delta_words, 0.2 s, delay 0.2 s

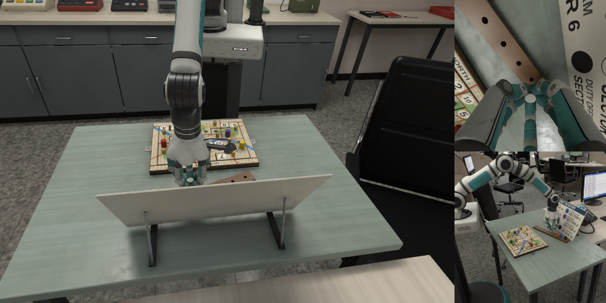R -75 499 512, 0 100 0, -88 0 -48, 12, tips 0 -13 147, 13 -4 146, 8 12 147, -8 12 147, -13 -4 146. Base. Camera 568, 2 62 79, 100 -4 0

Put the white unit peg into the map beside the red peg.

R left 25 up 18 away 52 ccw 2 close 12t500516491i480506487m487482486r513482486l520507486
